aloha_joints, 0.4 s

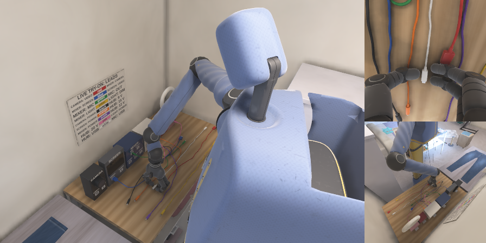R joints 67 63 -116 116 -48 -28 -34, 463 -391 2, 1 2 -100, -98 21 -1, 22, tips 0 -23 158, 15 21 159, -15 22 160. Torso joints 914. Base. Camera 96 514 1234, 19 -76 -61, -96 -28 4
[1.161, 1.106, -2.019, 2.019, -0.844, -0.490, -0.596, 0.14, 0.000, -0.023, 0.158, 0.015, 0.021, 0.159, -0.015, 0.022, 0.160, 0.914, 0.000, 0.000, 0.000]

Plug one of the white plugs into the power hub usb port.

[1.153, 1.113, -2.020, 2.011, -0.829, -0.488, -0.616, 0.16, 0.000, -0.024, 0.159, 0.015, 0.023, 0.161, -0.015, 0.022, 0.160, 0.913, 0.000, 0.000, 0.000]
